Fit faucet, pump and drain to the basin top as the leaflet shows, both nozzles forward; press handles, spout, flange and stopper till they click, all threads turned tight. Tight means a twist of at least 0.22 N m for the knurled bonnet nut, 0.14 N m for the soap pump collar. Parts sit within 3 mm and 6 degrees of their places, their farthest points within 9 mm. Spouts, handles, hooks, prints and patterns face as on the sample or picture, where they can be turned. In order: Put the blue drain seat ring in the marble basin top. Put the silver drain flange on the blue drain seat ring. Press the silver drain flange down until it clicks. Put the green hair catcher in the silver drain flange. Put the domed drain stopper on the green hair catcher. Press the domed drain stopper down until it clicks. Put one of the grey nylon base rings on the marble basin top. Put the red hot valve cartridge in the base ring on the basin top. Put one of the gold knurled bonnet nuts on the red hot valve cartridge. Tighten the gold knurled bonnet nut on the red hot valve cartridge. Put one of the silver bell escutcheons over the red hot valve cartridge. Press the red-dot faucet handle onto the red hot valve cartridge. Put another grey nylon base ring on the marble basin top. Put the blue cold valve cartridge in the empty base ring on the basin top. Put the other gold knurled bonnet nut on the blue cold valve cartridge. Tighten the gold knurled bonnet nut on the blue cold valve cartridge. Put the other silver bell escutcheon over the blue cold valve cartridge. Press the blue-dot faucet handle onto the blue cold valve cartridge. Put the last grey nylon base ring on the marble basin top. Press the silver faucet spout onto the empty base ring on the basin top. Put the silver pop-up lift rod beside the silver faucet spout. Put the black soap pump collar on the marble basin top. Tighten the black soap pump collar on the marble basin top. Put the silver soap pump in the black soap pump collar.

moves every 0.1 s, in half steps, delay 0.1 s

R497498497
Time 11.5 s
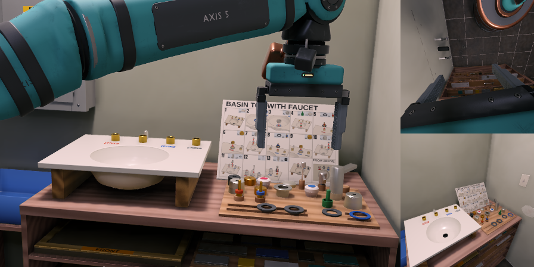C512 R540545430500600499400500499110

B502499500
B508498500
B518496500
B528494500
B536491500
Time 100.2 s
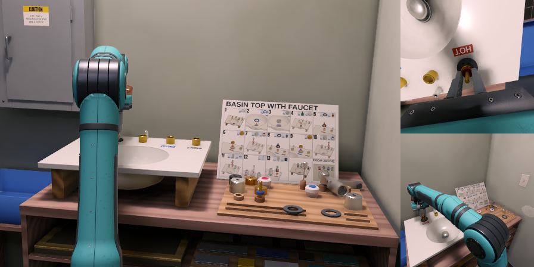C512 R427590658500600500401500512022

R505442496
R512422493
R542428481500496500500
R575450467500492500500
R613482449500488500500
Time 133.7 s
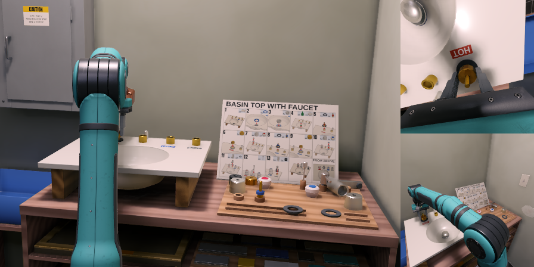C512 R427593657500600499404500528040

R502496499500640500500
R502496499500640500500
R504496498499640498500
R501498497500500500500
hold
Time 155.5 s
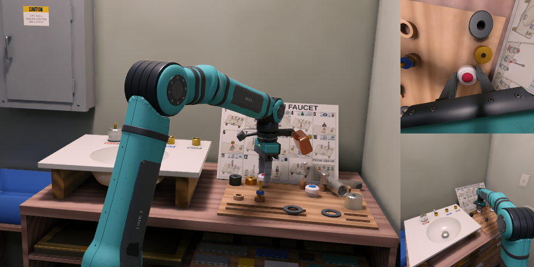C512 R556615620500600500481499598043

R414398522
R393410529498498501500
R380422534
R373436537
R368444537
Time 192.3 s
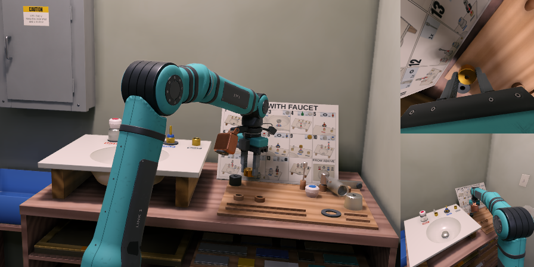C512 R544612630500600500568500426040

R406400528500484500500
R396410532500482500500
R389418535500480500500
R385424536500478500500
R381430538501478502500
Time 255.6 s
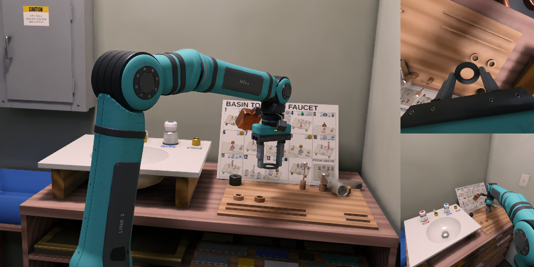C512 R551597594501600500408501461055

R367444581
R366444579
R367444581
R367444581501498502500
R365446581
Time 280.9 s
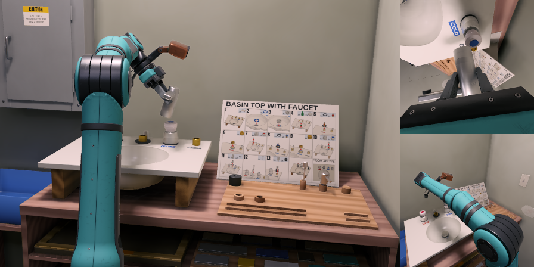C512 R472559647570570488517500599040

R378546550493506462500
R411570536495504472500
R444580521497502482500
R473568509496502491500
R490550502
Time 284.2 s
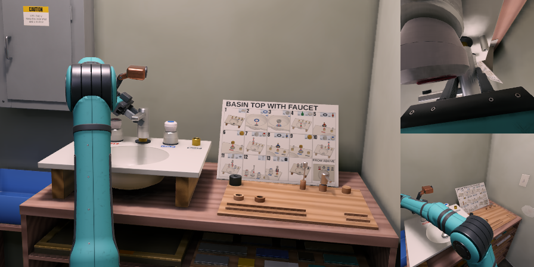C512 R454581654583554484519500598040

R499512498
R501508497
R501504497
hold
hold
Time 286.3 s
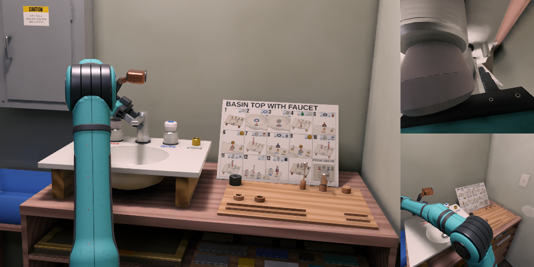C512 R454584655583554485518500598053

hold
hold
hold
R489494500
R477488501
R463478504
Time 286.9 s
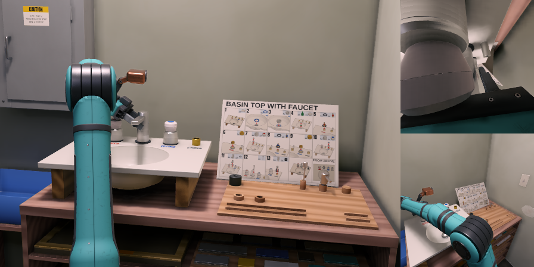C512 R454583655583554485518500598053

R457468507
R461452505
R471438503500498500500
R497422497502496504500
R525414492502494506500
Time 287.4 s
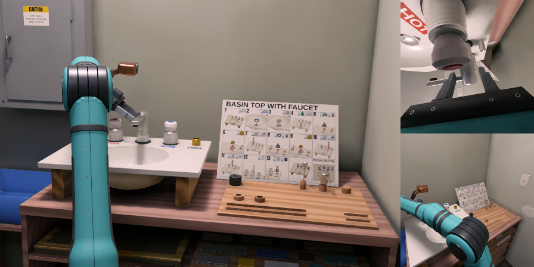C512 R446575656583554485517500598053

R567426484503488514500
R599448477503484518500
R622476470503480523500
R630496469504478524500
R630512469502476525500
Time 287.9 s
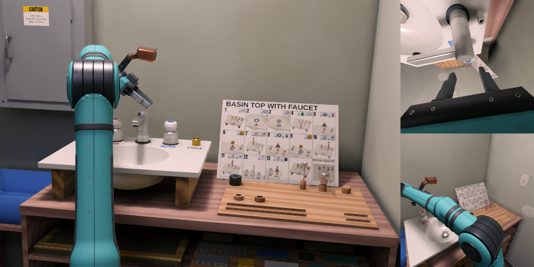C512 R461564652577563493508500600053

R630518469502476525500
R629522467502476525500
R629524467500476526479
R629524467500478526500
R629524467497478525500
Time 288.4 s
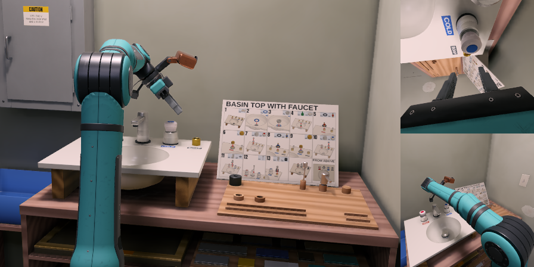C512 R488568646565576505491501600040

R626524466497478525500
R626522466497476525500
R626524464497476525500
R626524466496478523500
R626522464495478524500
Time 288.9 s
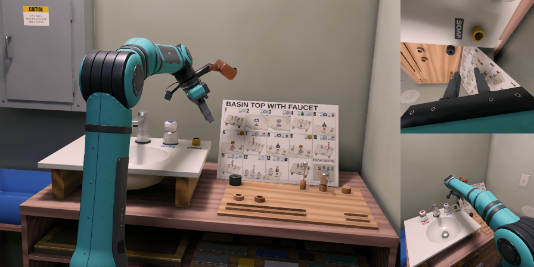C512 R514574640548587512475500597032

R626520464494478522500
R626520464492478523500
R626522464492478523500
R626522464490478523500
R625522462489476522500
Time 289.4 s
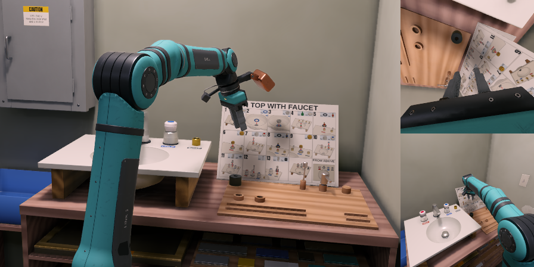C512 R540579633531594513460500592032

R625520462489476522500
R624520460489478520500
R627520461489478520500
R626522459487478521500
R624526460487478521500
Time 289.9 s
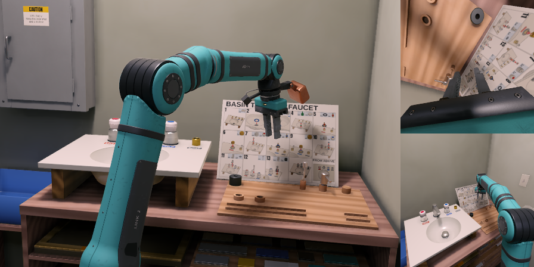C512 R569585625512599508444500583032

R619534462486478519500
R601542467487482516500
R578548474489486511500
R549544482494492507500
R524534490
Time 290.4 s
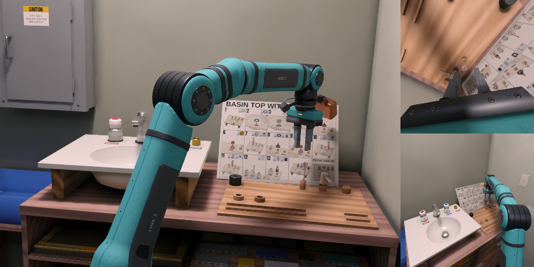C512 R588593619501600501435500576032

R508520494498498501500
hold
hold
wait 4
R495496498
R493496499
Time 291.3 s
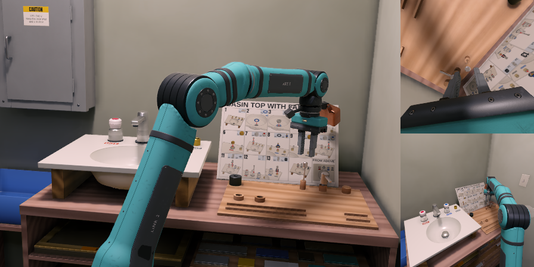C512 R590596618500600500434500575032

hold
hold
hold
R499508498
R500522500
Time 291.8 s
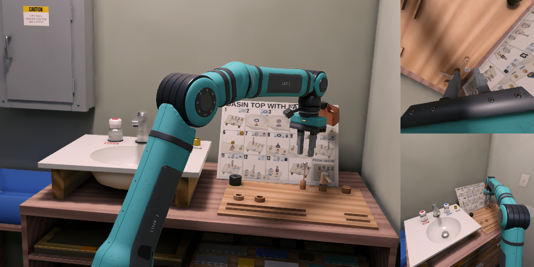C512 R589596618500600500434500575032

R500540500
R500548500
R497542499
R497530499
R497514499
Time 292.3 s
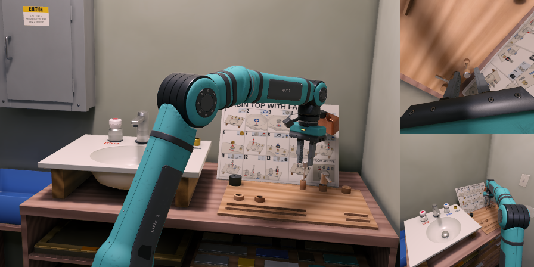C512 R590605619500600500434500575032

hold
hold
R498498496502500499478
hold
hold
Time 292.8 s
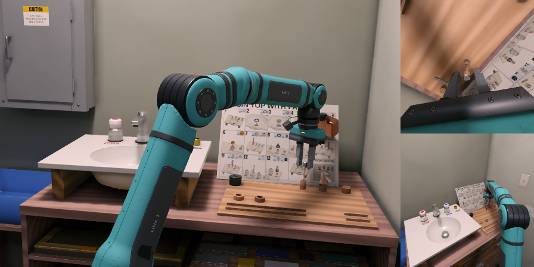C512 R589606619500600500434500575015

R499496498500500500500
R497496499500500500493
hold
R497496499
hold
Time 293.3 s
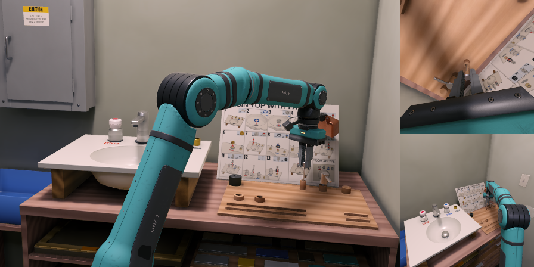C512 R589606619500600500434500575015

hold
R499482498
R499466498
R499446498
R496434500
R482420503
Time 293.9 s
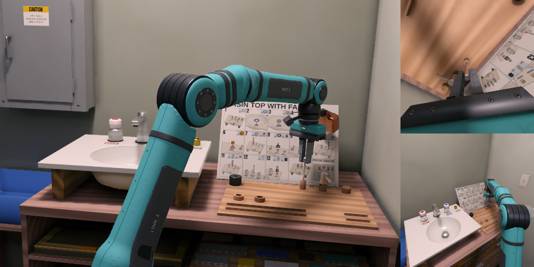C512 R590600619500600500434500575015

R461410511
R431408522
R404416530
R384430539
R373440543500498500500
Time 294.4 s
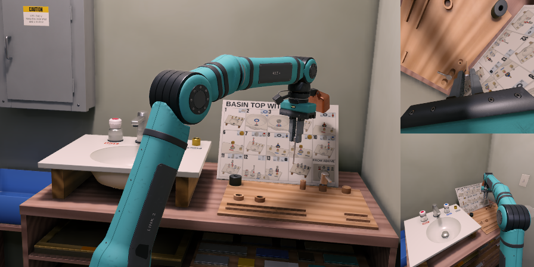C512 R579585623500600500434500575015

R367448544
R367452544
R367452544
R367454544
R367454546
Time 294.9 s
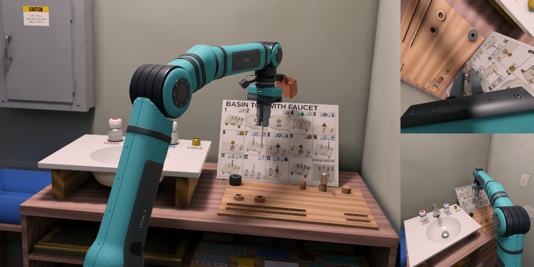C512 R550574633501600500433500575015

R367454544501498502500
R367452544
R367454544
R365454545
R365454545
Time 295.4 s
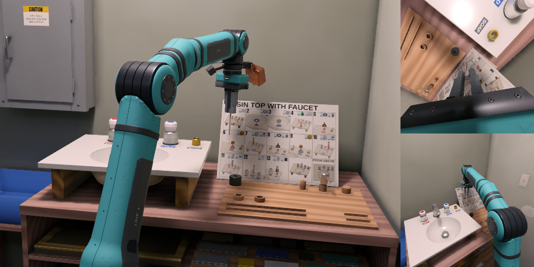C512 R523565642500600500433500574015

R365456545
R367456544500498500500
R365460545
R365462545
R363468545
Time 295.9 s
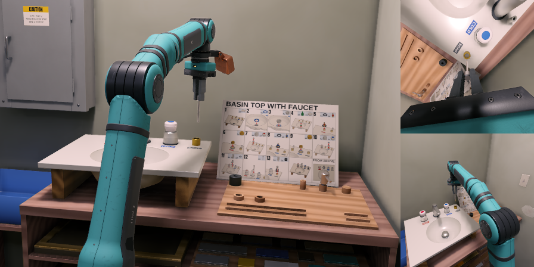C512 R498557651501600500432500574015

R364472547
R361482546
R361492546501498502500
R365514545
R374534541
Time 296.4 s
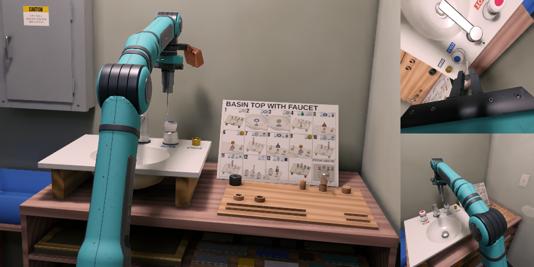C512 R471554661501600500432500573015

R401556532
R429570522
R461566511
R482550503
R495526498
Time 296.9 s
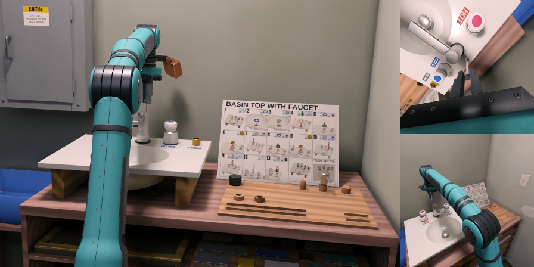C512 R454566667500600500432500573015

R499510498500500500500
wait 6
R501498497
hold
hold
hold
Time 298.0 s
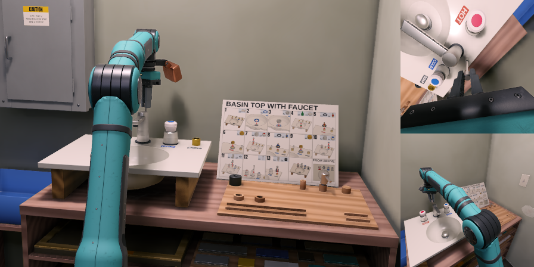C512 R454568667500600500432500573015

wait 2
R499500498498500501500
R497504499495500504500
R497508499496500506500
R497510499
R499510498499500503500
R498510496
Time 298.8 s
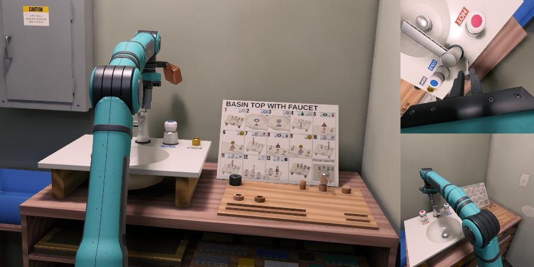C512 R453570667497600498432500573015

R499512498
R499512498
R499512498
R499516498
R500498500
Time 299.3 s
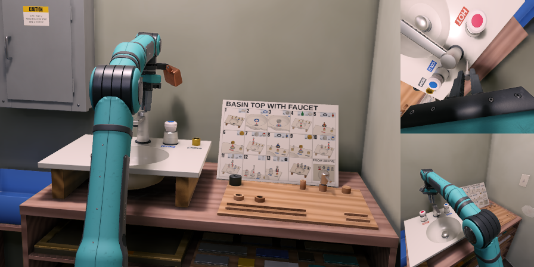C512 R453571667497600498431499573015

hold
hold
hold
hold
hold
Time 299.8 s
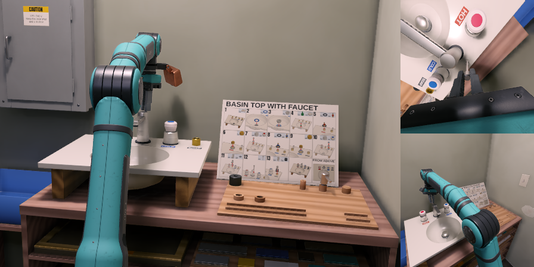C512 R453571667497600498431500573015

hold
R499496498
hold
R499498498
R498504496
R500508496
R501512497
R499518498
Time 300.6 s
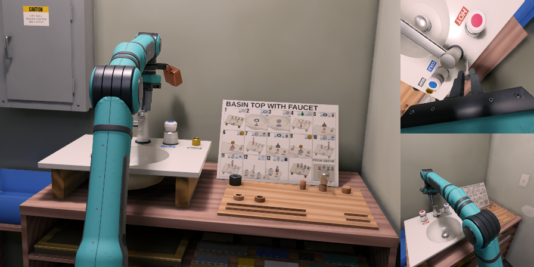C512 R453571667497600498432499573015

R499498498500500500500
hold
hold
R499498498500500500500
hold
